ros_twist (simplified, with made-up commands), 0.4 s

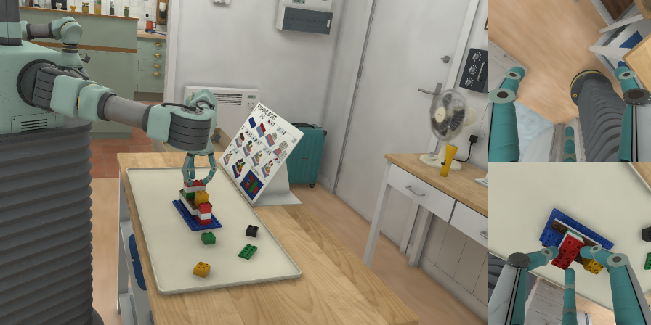R 398 -375 117, 0 -1 -100, -39 -92 1, 39, tips 0 -28 147, 23 14 147, -23 14 147. L 416 408 230, 0 0 -100, 71 -71 0, 142, tips 0 82 147, 71 -41 147, -71 -41 147. Base. Camera -472 -1247 648, 73 58 -35, 65 -75 12

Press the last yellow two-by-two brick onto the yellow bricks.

right_twist: {linear: {x: 0.000, y: 0.000, z: 0.010}, angular: {x: 0.00, y: 0.00, z: 0.00}}
right_gripper: {position: 0.041}
right_thumb: {thumb_x: 0.000, thumb_y: 0.000, thumb_z: 0.000}
right_index: {index_x: 0.000, index_y: 0.000, index_z: 0.000}
right_middle: {middle_x: 0.000, middle_y: 0.000, middle_z: 0.000}
left_twist: {linear: {x: 0.000, y: 0.000, z: 0.000}, angular: {x: 0.00, y: 0.00, z: 0.00}}
left_gripper: {position: 0.142}
left_thumb: {thumb_x: 0.000, thumb_y: 0.000, thumb_z: 0.000}
left_index: {index_x: 0.000, index_y: 0.000, index_z: 0.000}
left_middle: {middle_x: 0.000, middle_y: 0.000, middle_z: 0.000}
cmd_vel: {linear: {x: 0.000, y: 0.000}, angular: {z: 0.000}}
